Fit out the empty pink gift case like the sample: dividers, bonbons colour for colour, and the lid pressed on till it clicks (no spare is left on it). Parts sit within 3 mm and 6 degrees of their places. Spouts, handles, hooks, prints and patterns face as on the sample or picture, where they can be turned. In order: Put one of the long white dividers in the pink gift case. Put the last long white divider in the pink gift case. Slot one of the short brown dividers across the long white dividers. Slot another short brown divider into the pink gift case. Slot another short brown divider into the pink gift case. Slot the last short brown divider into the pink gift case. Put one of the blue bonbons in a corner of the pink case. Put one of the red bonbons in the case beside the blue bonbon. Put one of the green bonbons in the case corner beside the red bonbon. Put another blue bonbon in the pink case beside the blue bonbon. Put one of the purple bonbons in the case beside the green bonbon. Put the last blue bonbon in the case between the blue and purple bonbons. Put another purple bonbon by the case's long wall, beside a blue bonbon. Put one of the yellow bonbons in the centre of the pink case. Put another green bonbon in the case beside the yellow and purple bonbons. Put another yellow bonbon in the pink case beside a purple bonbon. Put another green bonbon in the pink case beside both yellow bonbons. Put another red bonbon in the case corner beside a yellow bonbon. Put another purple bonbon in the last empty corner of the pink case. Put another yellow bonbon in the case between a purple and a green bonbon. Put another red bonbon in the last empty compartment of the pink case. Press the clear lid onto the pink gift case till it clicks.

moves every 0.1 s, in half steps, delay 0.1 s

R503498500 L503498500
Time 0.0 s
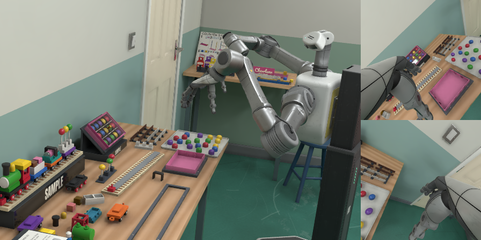C516 R551645887500600500413500550104t509490633i525612635m507613635r489613631e621596948 L530633744500600500587500450104t509510633i525388635m506387635r489387631e599639684

R503496500 L503494500
R503488500e499492498 L504488502e498488501
R503478500e499480498 L504478502e500478500
R504468502e497472500 L503468500e500468500
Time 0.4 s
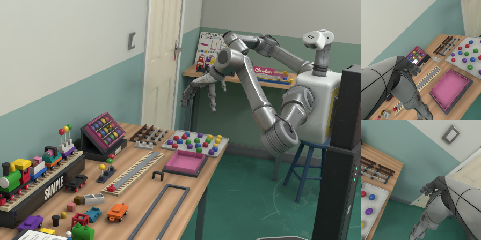C516 R551642887500600500413500550104t509490633i525612635m507613635r489613631e621593948 L530630744501600500587499450104t509510633i525388635m506387635r489387631e598637684

R504460502e497464500 L503458500e498460501
R503454500e499456498 L503452500e498454501
R503446500e500452497 L504444502e496450501
R503450500e499458498 L503450500e496454501
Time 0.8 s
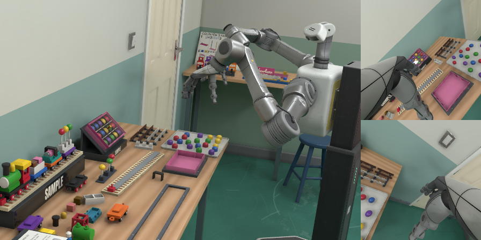C516 R551632887500600500413500550104t509490633i525612635m507613635r489613631e621584948 L530620744501600500587500450104t509510633i525388635m506387635r489387631e598627684

R503456500e497462500 L503456500e498458501
R503456500e499458498 L503456500e500456500
R503458500e499460498 L504458502e500458500
R504462502e497464500 L504460502e500462500
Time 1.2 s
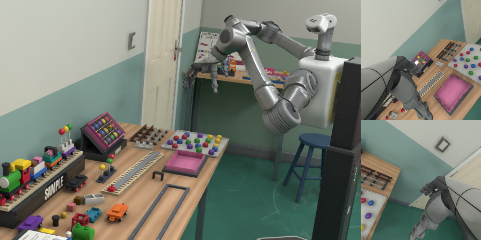C516 R551623887500600500413500550104t509490633i525612635m507613635r489613631e621575948 L530611744501600500587500450104t509510633i525388635m506387635r489387631e598618684

R504456502e497460500 L503456500e498458501
R503452500e499456498 L503452500e498454501
R503458500e499460498 L506456500e500458500
R503462500e497464500 L504460499e500460500
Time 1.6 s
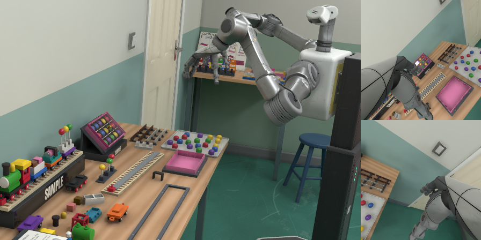C516 R551614887500600500413500550104t509490633i525612635m507613635r489613631e621565948 L530601744501600500587500450104t509510633i525388635m506387635r489387631e598609684

R503460500e497462500 L503460500e500458500
R503456500e499460498 L503456503e500456500
R504460502e499464498 L504458502e498460501
R504462502e497464500 L503460500e498464501
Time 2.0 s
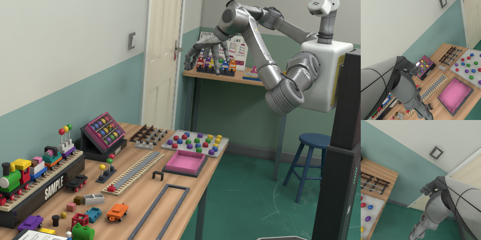C516 R551605887500600500413500550104t509490633i525612635m507613635r489613631e621557948 L530593744501600500587500450104t509510633i525388635m506387635r489387631e598600684

R503458500e497460500 L503458500e500460500
R503454500e499458498 L504454502e500454500
R504458502e499462498 L506458500e500458500
R504460502e497464500 L503460500e498462501
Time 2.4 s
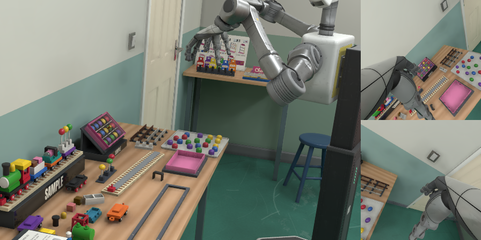C516 R551596887500600500413500550104t509490633i525612635m507613635r489613631e621548948 L530584744501600500587500450104t509510633i525388635m506387635r489387631e598591684

R503460500e496462498 L503458500e500460500
R503464500e496462498 L504462502e502460499
R504470499e497468500 L504470502e504466499
R506478500e497480500 L503478500e503476500
